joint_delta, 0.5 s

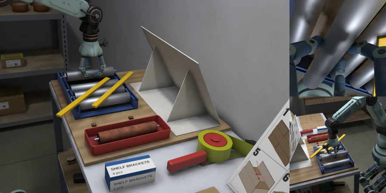R joints -17 17 87 -3 65 108, 482 143 86, 0 0 -100, 1 -100 0, 36, tips 0 -34 146, 16 15 143, -16 15 143. Torso joints 151. Base. Camera 182 -938 596, 41 78 -48, 90 -43 7

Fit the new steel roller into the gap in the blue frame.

R501513518499469505486t500519494i492489495m507490495 B500500500
